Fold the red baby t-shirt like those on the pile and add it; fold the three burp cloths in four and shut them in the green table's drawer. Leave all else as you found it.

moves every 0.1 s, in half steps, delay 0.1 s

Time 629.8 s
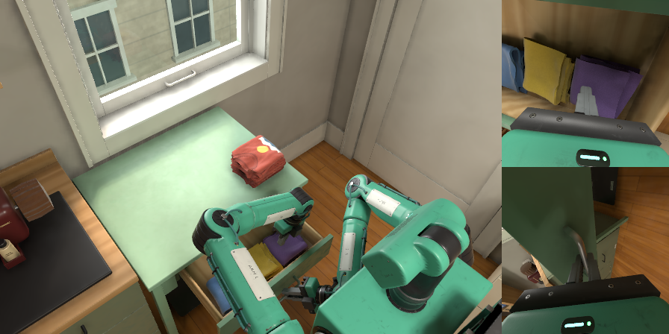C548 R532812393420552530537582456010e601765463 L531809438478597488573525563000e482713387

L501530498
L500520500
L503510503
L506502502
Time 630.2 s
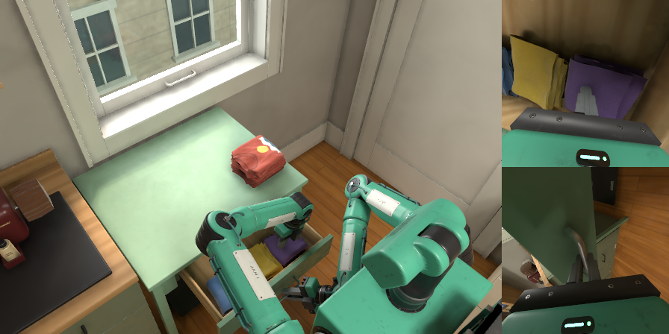C548 R532812393420552530537582456010e601765463 L532815438478597488573525563000e483717388

L506500502
L507500504
L507500504
L507498504
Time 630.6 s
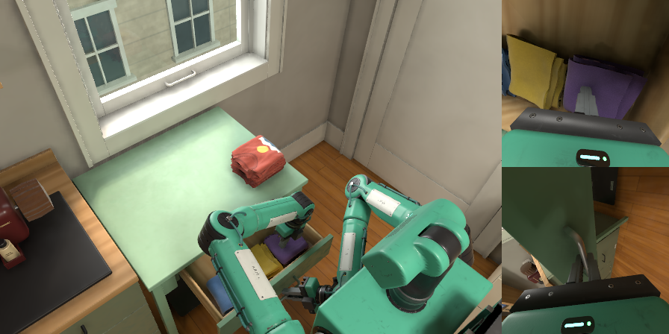C548 R532812393420552530537582456010e601765463 L533815439478597488574525563000e485718389

L506492502
L504484501499500502500
L503472500497500503500
L503462500496498505500
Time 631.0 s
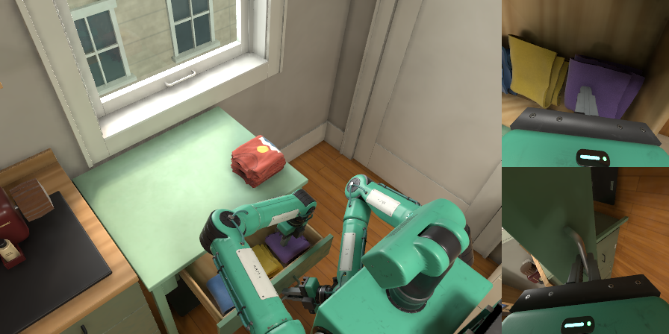C548 R532812393420552530537582456010e601765463 L534813440477596487573526563000e486717390

L503452500495498506500
L503450500495500506500
L501468498
hold
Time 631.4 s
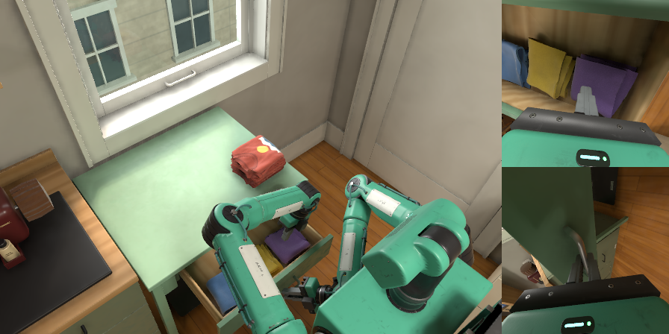C548 R532812393420552530537582456010e601765463 L534804440473595484572531562000e488712390

hold
hold
L498474496503500497510
L497448495504500495509
L494436492505500494500
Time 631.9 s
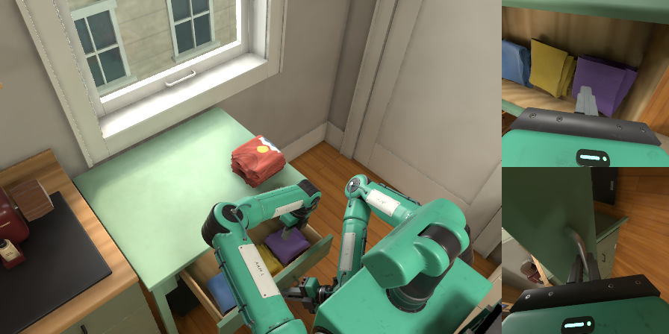C548 R532812393420552530537582456010e601765463 L534802440474595485572530563003e487710390

L490440490505500494504
L487442487505500494500
L487444484505500494504
L486446483504500495500
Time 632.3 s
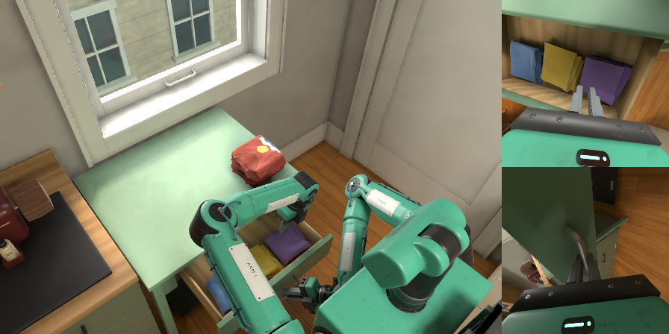C548 R532812393420552530537582456010e601765463 L532788438478597488573524564012e480702385

L486450483504500495504
R499498502 L484452482504502495500
R495498506 L482456480504502495505e470472470
R491498511 L479458478504500495500e468472466
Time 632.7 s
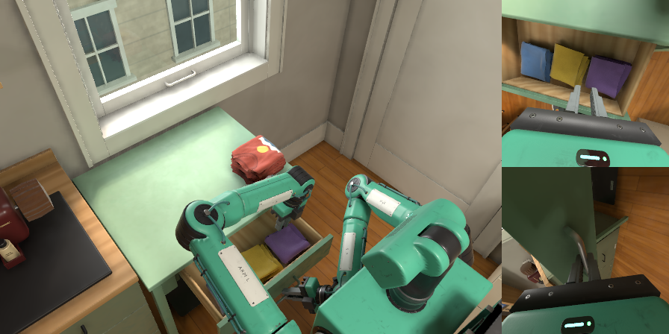C548 R532812393420552530537582456010e601765464 L529778435482598492575519564020e473695379

R489498514 L476462475504500495505
R487498515 L470462470504502495500
R486498517 L467462465504502495505
R485498519 L463464459504502495500
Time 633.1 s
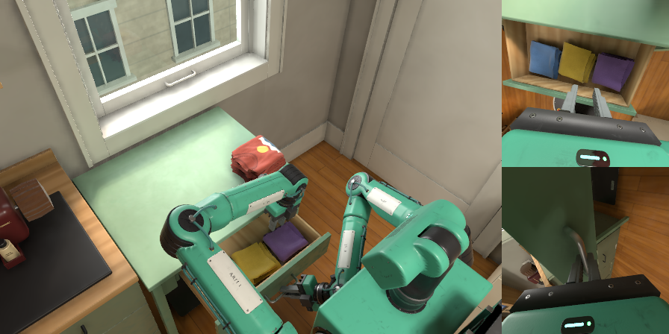C548 R530812395420552529537582456010e602764465 L523769430485599495576514564030e466690371

R482498522 L460466457504502495505
R477498528e503476513 L457466454504504495500
R475498531e500472513 L456466453504504495505
R472498534e503474513 L454468452504504495500
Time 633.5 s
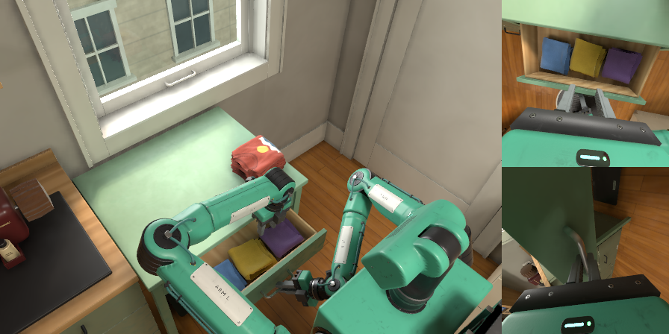C548 R526812400420552529537582456010e602760467 L515762421489599499577509563040e456686358

R469498537e504476514 L454470452505502497505
R467498540e503476513 L455472450505502497500
R467498540e504476511 L457476452503504497505
R464498543e504474511 L459476456503504497500
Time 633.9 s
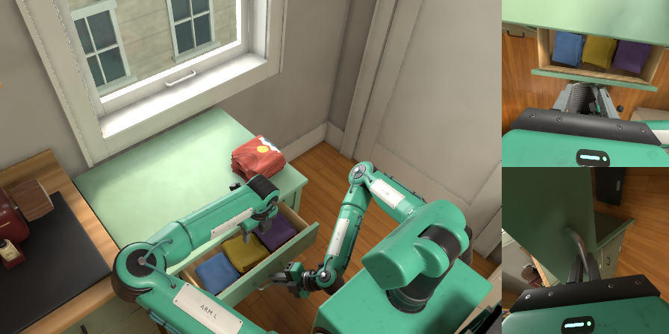C548 R520812407420552529537582456010e603755470 L505755411492600503579504561050e447684342

R464498543e502476510 L463478459504502498505
R463498545e500476510 L467482462504502498500
R463498545e498478509 L470484465
R463498545e499480507 L474484468501502498500
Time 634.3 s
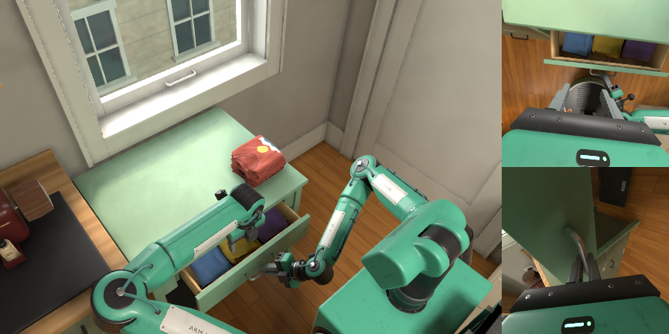C548 R513812416420552529537582456010e604750472 L497751402494600507581501559060e441684327

R464498543e498482506 L477486471501502498505
R464498543e496482505 L478488474501502498500
R466498542e495484503 L480488473501502498503
R468498539e495486503 L483488476
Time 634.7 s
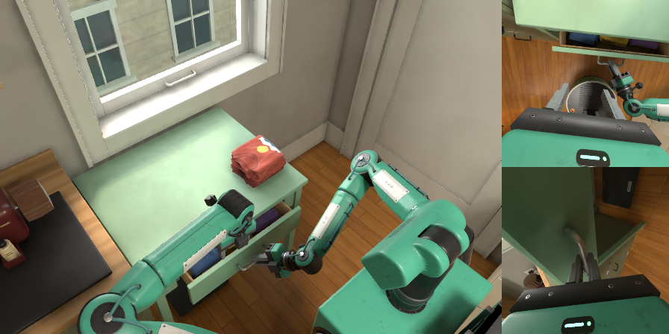C548 R505812424420552529537582456010e604745473 L491748395495600508581499558065e438685317

R471498535e493488502 L485492477503500500500
R473498532 L485494480
R476498529 L487494481503502500500
R478498526 L493496489
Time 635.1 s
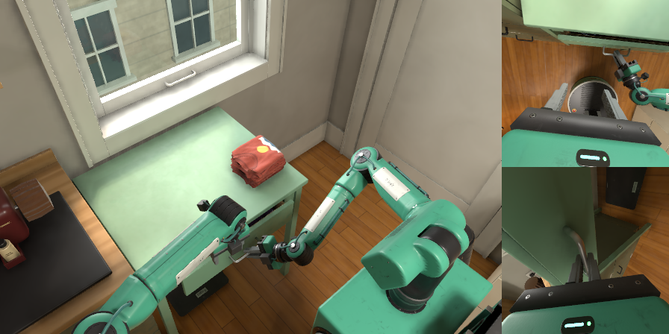C548 R500812431420552529537582456010e603742474 L488746391496599510582498558068e437686309

R480498525 L501498496500500500503
R482498522 L503498500
R483498520
R485498519
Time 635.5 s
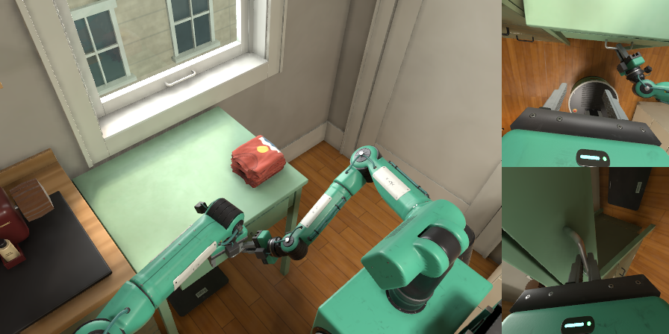C548 R495812436420552529537582456010e602741474 L486746389496599510582497557071e436687307

R486498517
R490498512e490492500
R491498511
R491498511
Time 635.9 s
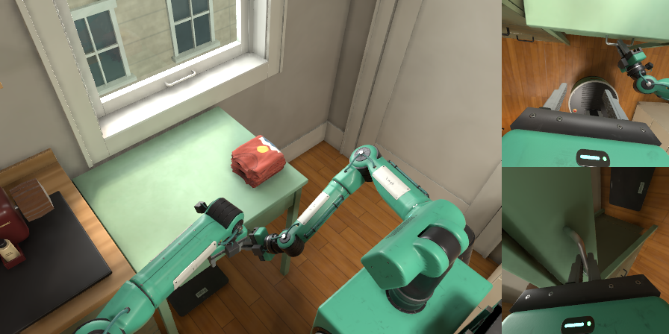C548 R493812439420552529537582456010e601740474 L486746389496599510582497557071e436687307

R492498509
R494498508
R495498506
R494498508
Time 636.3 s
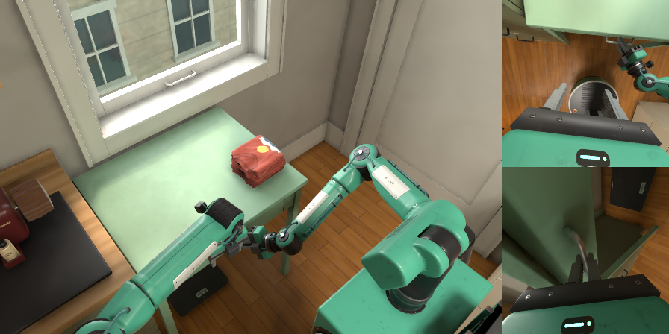C548 R492812441420552529537582456010e601740474 L486746389496599510582497557071e436687307

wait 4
L502500501
hold
hold
hold
R496498505
R499498502500502500510
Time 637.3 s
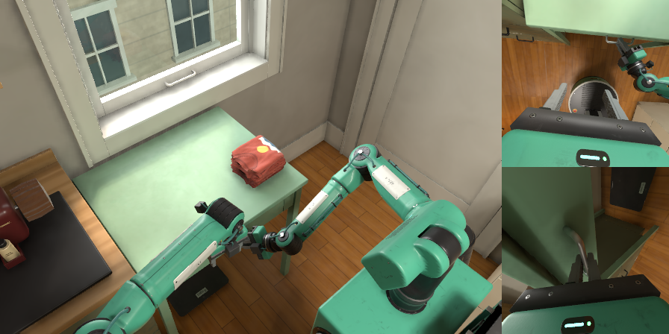C548 R492812441420552529538582456010e601740474 L486746389496599510582497557071e436687307

R499498502500502500508
hold
R503498497502500501500
R503498497502500501509
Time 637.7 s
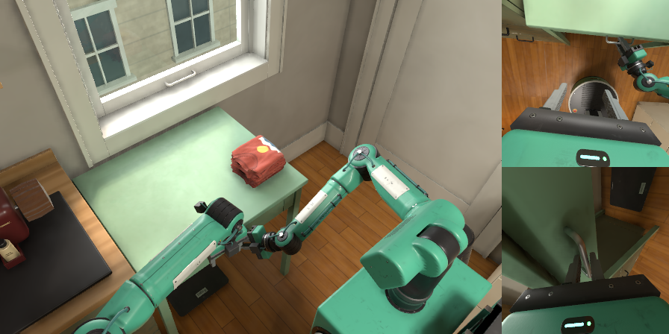C548 R491812441420552530537582456018e601740474 L486746390496599510582497557071e436687307

R504498498
R505496497500500500506
R512492495
R519488490
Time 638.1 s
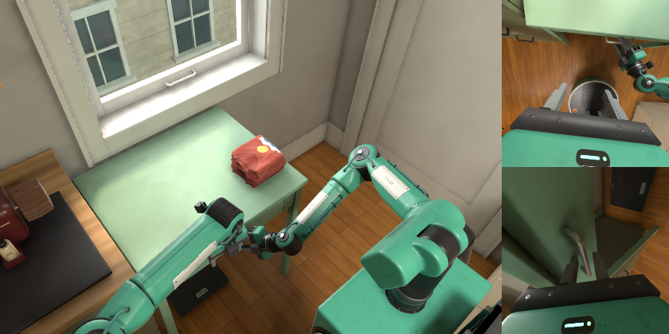C548 R492812440420552530537582456029e601740474 L486746390496599510582497557071e436687307

R523486488
R525484489500500500504
R528482492
R529480490
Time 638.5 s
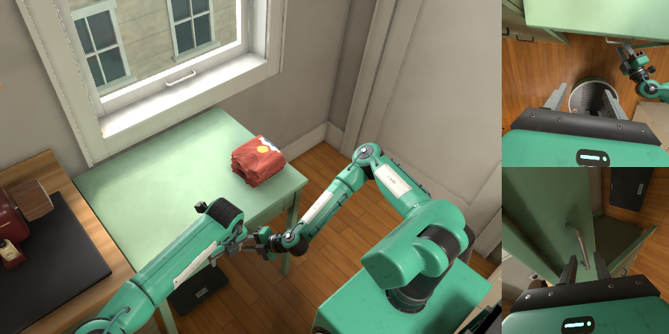C548 R497809438420552530537582456033e604739475 L486746389496599510582497557071e436687307

R532478490e521484509
R535476490500500500506e519482508
R539474491e525484508
R543470492498502499506e529482509
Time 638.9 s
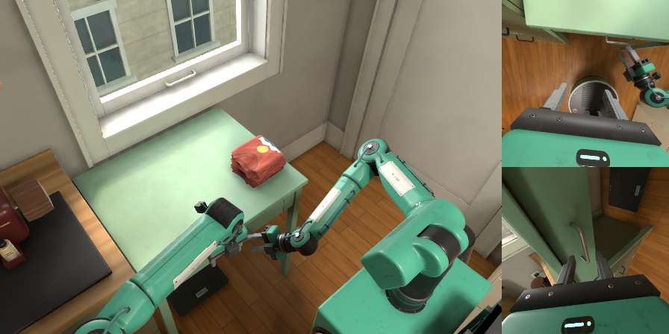C548 R504804436420552530537582456039e608736477 L486746389496599510582497557071e436687307

R549466491497504495500e530470511
R556462492496504492505
R559458494496504492500
R561458496496506489505
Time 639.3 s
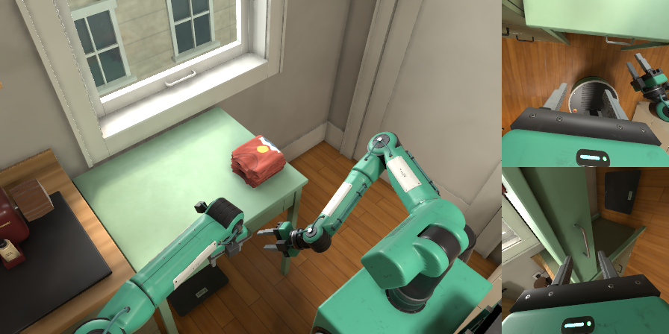C548 R515797435423556530539579453050e615730479 L486746389496599510582497557071e436687307

R561456498495506488500
R558456501495506488505
R553458505495506488500
R548458508495506488500e537448502
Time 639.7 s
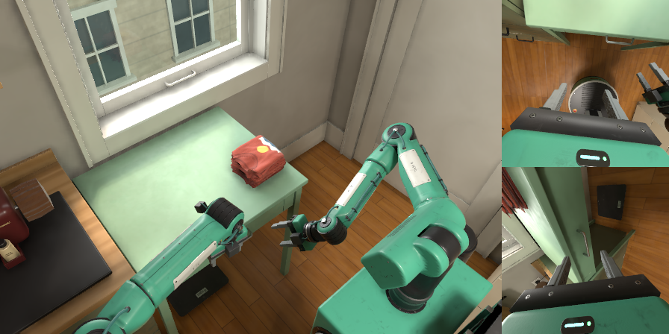C548 R528788435430564531544574448060e625722481 L486746390496599510582497557071e436687307

R542460512495506488500e537446499 Le502498504
R538462513496506489504e538452498
R536462516496506489500e542456496
R534460518495506488500e540454492
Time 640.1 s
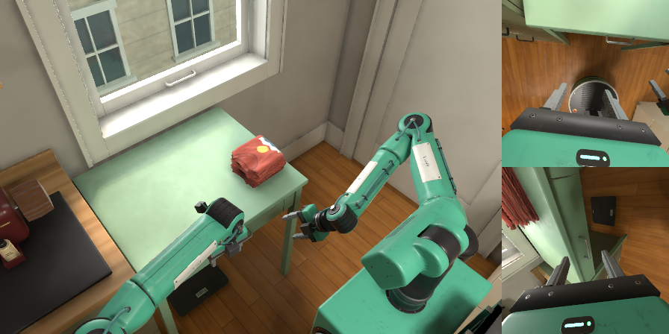C548 R537779438437571532547568444064e634711481 L486746390496599510582497557071e436686307

R534462515495504488500e542454490
R534464515495504488504
R533462517495504488500
R532462518495504488500
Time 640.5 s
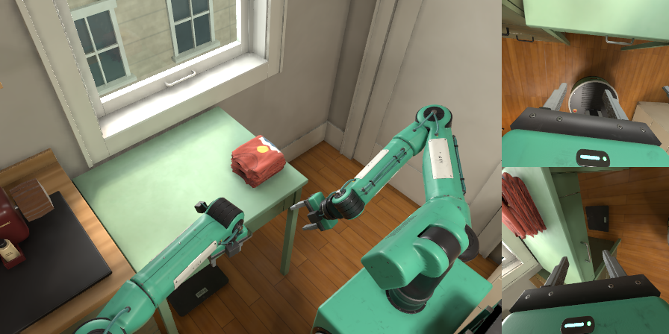C548 R543772441444577531551562440068e644702479 L486746390496599510582497557071e436686307

R530464520495506488500
R527466517495506488500
R515478510496502492500
R505490504498500496503
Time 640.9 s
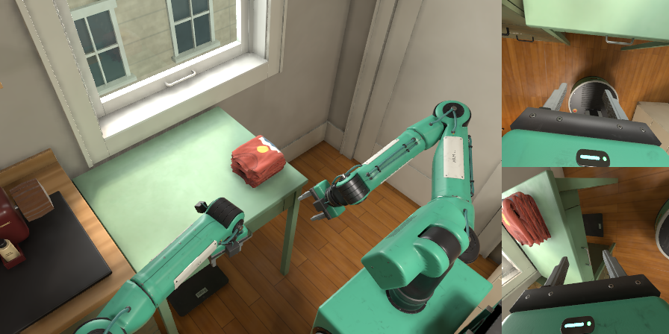C548 R550764446452583529554554435068e653695475 L486746390496599510582497557071e436686307

hold
R501500498
hold
hold
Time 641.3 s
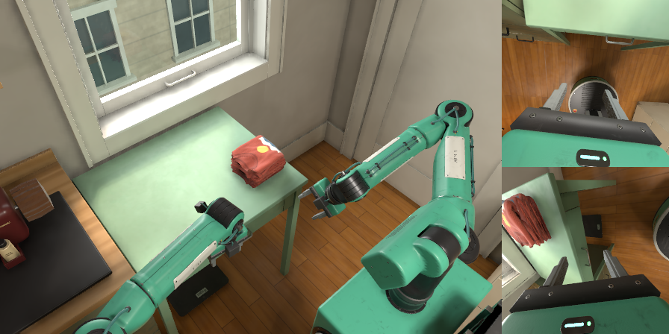C548 R550763446453584528555553435071e654694475 L486746390496599510582497557071e436686307

hold
hold
hold
hold
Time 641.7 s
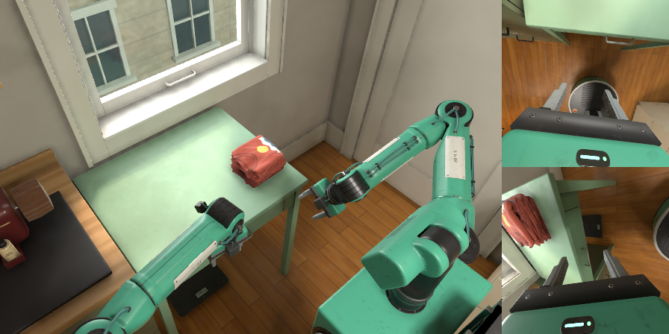C548 R550763446453584528555553435071e654694475 L486746390496599510582497557071e436686307

hold
hold
hold
hold
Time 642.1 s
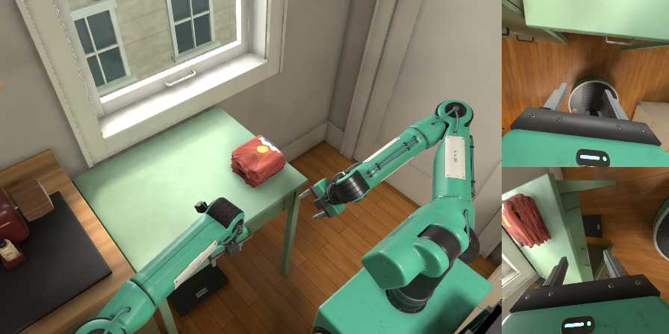C548 R550763446453584528555553435071e654694475 L486746390496599510582497557071e436686307

done
